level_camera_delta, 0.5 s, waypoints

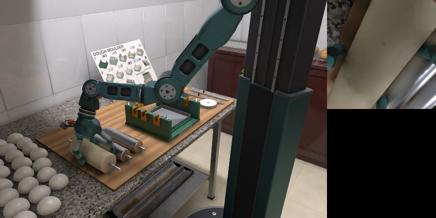R -264 591 845, 10 99 13, 62 -17 77, 113, tips 0 -64 153, 56 32 153, -56 32 153. Base. Camera 644, -1 44 90, 100 1 0

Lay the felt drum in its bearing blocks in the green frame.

R500502500500500500497t500503500i498498500m502498500 B500500500
